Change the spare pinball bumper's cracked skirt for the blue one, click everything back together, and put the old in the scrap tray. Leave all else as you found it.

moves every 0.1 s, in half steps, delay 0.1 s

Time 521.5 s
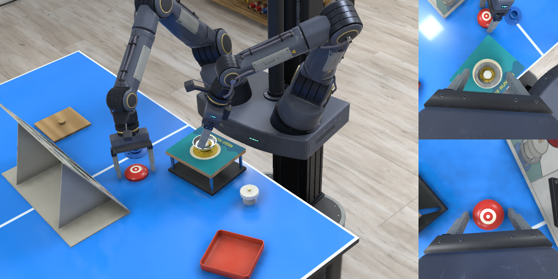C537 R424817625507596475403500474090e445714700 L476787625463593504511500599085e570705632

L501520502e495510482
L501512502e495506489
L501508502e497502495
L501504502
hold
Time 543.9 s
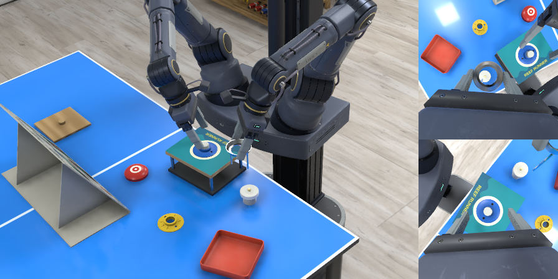C537 R474785625537593493482500402090e451708704 L499772592463593495488500599066e581702643

R448506502499538498500 L463490555500510500500
R445508502499536498500 L449486573500514500500
R445508502500536500500 L443486582500518500500
R445508502498536501500 L442488585500518500500
R445508502500536500500 L441488586500518500500e482506478
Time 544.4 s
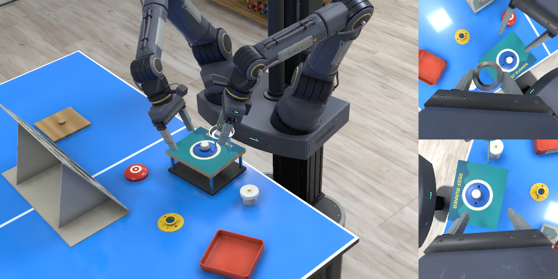C537 R459787624533592480450500414090e449707710 L486769611463593500501500600066e578701643

R443508503499538498500 L444494584500516500500e478510472
R444508500500538500500 L457512564501512502500e479510473
R445508502500536500500 L474526543501508502500e481508477
R445508502498536501500 L486528522
R445508505498536501500 L494520509500502500500
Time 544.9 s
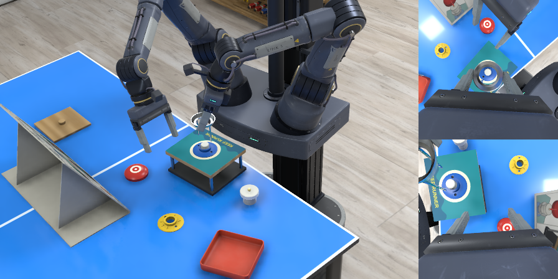C537 R444790625525592470423500436090e448706713 L476773625463593504510500599066e573703636

R445510502500536500500 L500512503
R445516502499538498500 L501506502
R445530502499536498500
R445542505500534500500
R458556503500528500500
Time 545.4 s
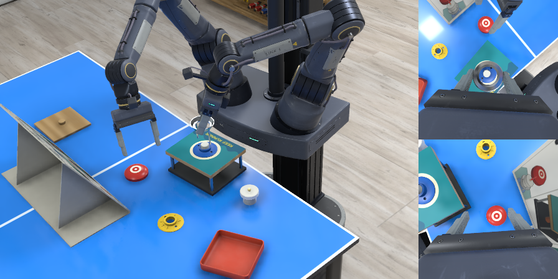C537 R428797625514592463406500466090e446707712 L475775625463593504511500599066e573704636

R474560501500520500500
R487546502
R495526503
R500512503498500501500
R501506502
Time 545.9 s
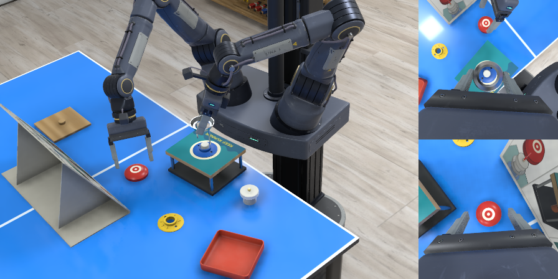C537 R424808625511592461403500474090e444710708 L475775625463593504511500599066e573704636

R503502500
hold
hold
hold
L503514500
L504530499
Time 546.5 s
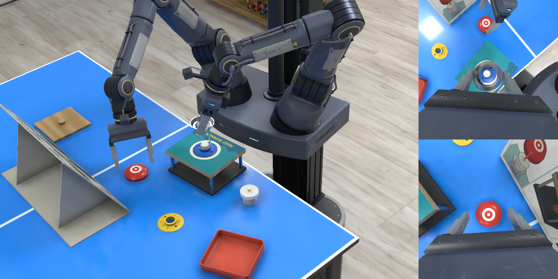C537 R425808625510592461403500474090e444710708 L475775625463593504511500599066e573704635

L504532499
L501524502
L501520502
L501518502
hold
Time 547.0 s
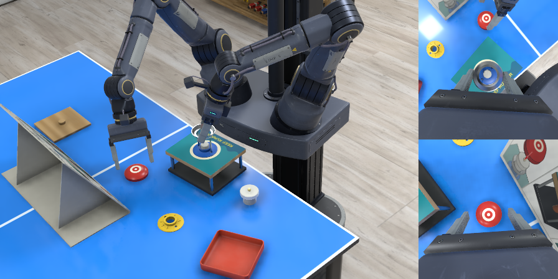C537 R424808625510592461403500474090e444710708 L476783625463593504511500599066e572705633

hold
L501498502
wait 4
L503498500
hold
hold
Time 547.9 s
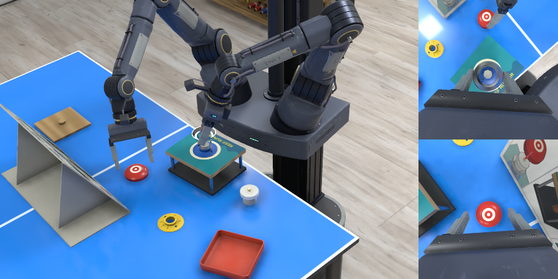C537 R425808625510592461403500474090e444710708 L476784625463593504511500599066e572705633

hold
L501518502
L501534502
L500532503
L501524502
L501514502
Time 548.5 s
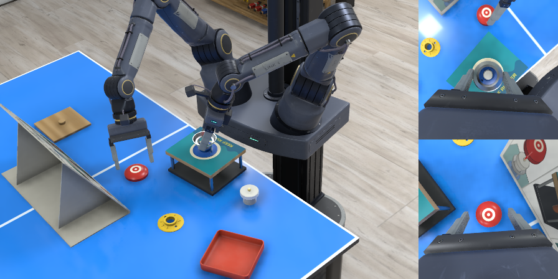C537 R424808625510592461403500474090e444710708 L476790625463593504511500599066e570706631

L501508502500500500518
hold
hold
hold
hold
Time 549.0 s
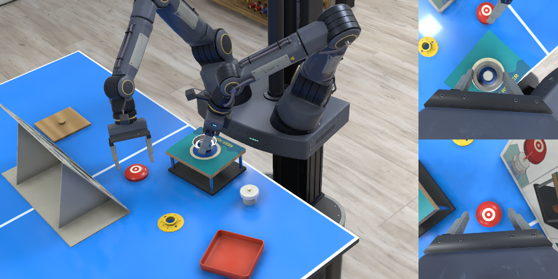C537 R425808625510592461403500474090e444710708 L476792625463593504511500599081e569706630

hold
hold
hold
L501480502498500501485
L504458499e514494512
L514438488500492500500e525488524
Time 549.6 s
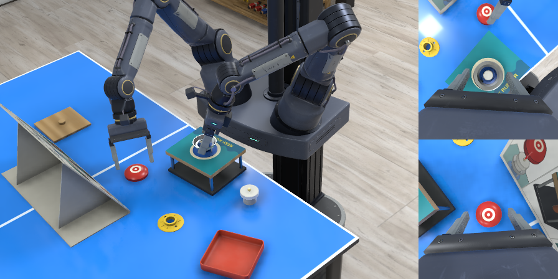C537 R424808625511592461403500474090e444710708 L476788625462593504511500599084e571706632

L525436470500482500500e528484536
L545470449500480500500
L561510427500480500500
L568536420500482500500
L568542420500482500500
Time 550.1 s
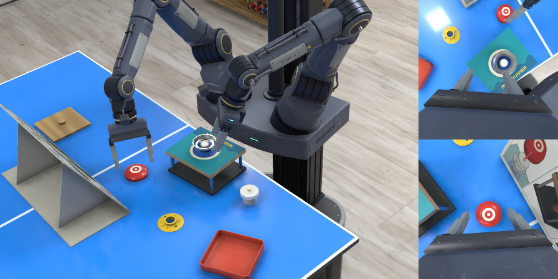C537 R425808625511592461403500474090e444710708 L489784609462593498494500600069e579703640

L568542423500482500500
L566544424499482498500
L555552439499486498500
L539556458500490500500e509520467
L521546478
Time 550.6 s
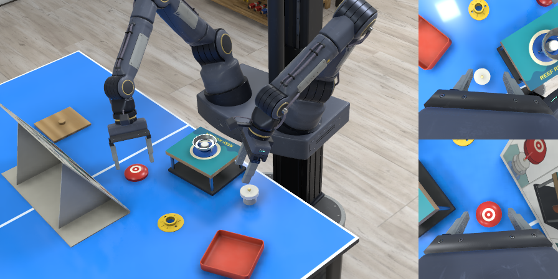C537 R425808625510592461403500474090e444710708 L504797591463593493480499598069e582705636

L507528493
L503514500
L501506502
hold
L500500503
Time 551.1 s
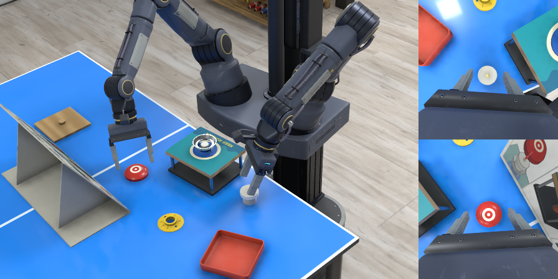C537 R425808625510592461403500474090e444710708 L505802590463593493480500598069e582707633

hold
hold
R500518503 L501512502
R500536503 L501524502
R501536502 L501530502
R501524502500502500500e487512492 L501528502
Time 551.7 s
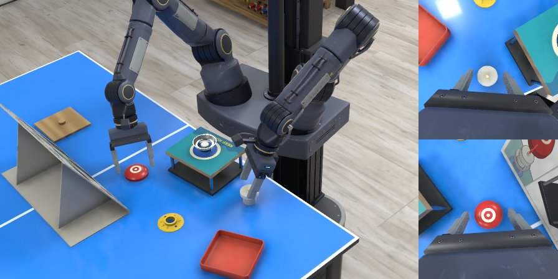C537 R424814625511592461403500474090e442712706 L505807590463593493479500598069e581708631

R501516502 L501522502
R500508503 L501512502
L501504502
L501502502
hold
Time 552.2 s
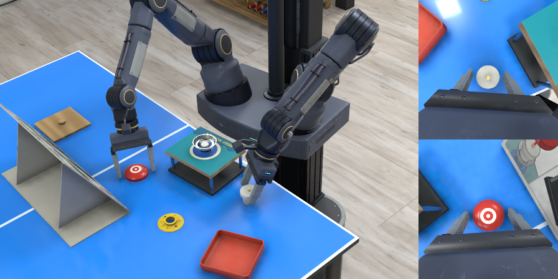C537 R425816625510592461403500475090e441713705 L505810590463593493480500598069e581710629

hold
R501498502500500500460 L500498503500500500460
R501498502500500500460 L500498503500500500460
R500498500500500500460 L501498502500500500460
hold
R501500502500500500460
R500500503500500500490 L500498503498500501460
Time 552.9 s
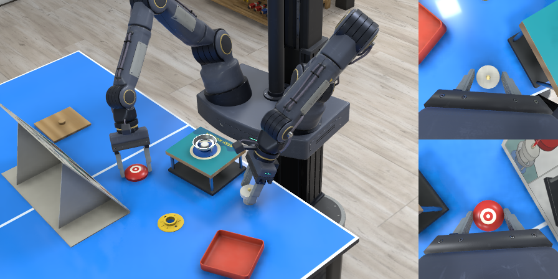C537 R425816625510592461403500475069e441714705 L505810590463593493480500598051e581710629

R500500503500500500490 L500498503500500500490
R500500503500500500490 L501498502499498498490
L501498502500500500490
L500498503500500500500
R501500502
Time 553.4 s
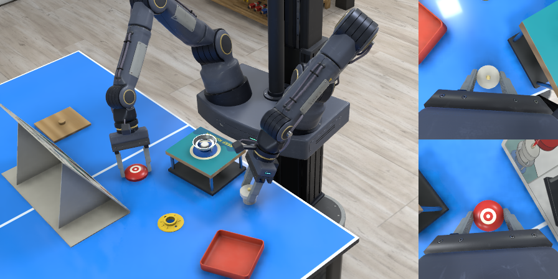C537 R424816625510592462403500475068e441714705 L506810590463593492479500598050e580710629

hold
hold
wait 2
L501482502500502500500
L500462503500504500500
L494434509498508501500
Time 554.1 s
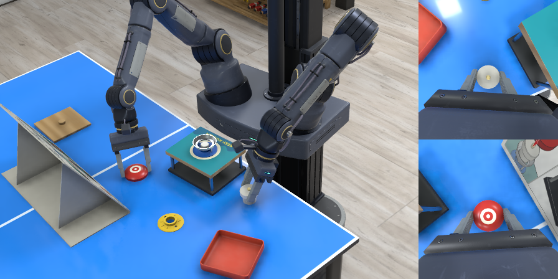C537 R424816625510592462403500475068e441714705 L505808590463593493480500598050e581708631

L488416518500512500500e510482539
L476410532500516500500e507482537
L463420545500518500500
L449428560500518500500
L444442569500516500500
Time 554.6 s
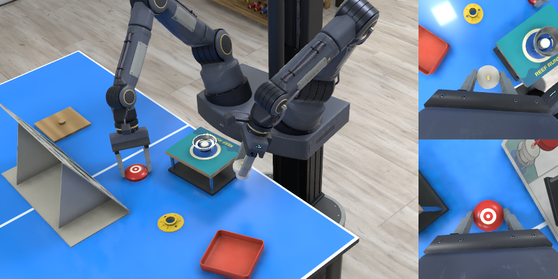C537 R425816625510592462403500475068e441714705 L499787598463593497493500600050e581703641

L441456573500514500500
L438462575500514500500
L437466574501514502500
L440470574501514502500e475508471
L451492562500512500500e474512467
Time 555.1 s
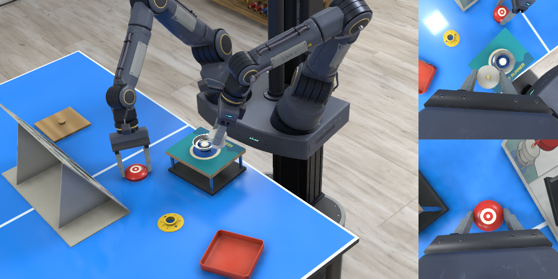C537 R425816625510592462403500475068e441714705 L482776617463593502506500600050e576703638

L465514544500508500500
L482522523
L494518509
L500512503
L501506502
